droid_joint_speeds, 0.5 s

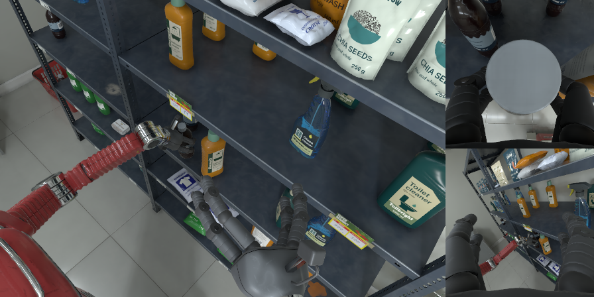R joints 83 36 -7 129 -96 85 -36, 367 -127 728, 61 79 -7, 73 -59 -35, 126, tips 18 -74 147, 18 74 147, -18 74 147, -18 -74 147. L joints 34 35 -24 86 -150 64 -70, 684 359 123, 68 0 -73, 1 -100 1, 41, tips 18 30 145, 18 -27 146, -18 -36 146, -18 37 146. Torso joints 624. Camera 158 -231 1151, 47 36 -81, 66 -75 5

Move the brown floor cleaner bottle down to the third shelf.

[-0.01, 0.00, 0.00, 0.01, 0.00, 0.00, 0.00, 0.00, 0.000, 0.000, 0.000, 0.000, 0.000, 0.000, 0.000, 0.000, 0.000, 0.000, 0.000, 0.000, 0.20, -0.18, -0.05, -0.48, 0.01, -0.14, -0.19, 0.80, 0.000, 0.000, 0.000, 0.002, -0.002, 0.001, 0.000, 0.002, 0.000, 0.000, 0.000, 0.000, 0.002]
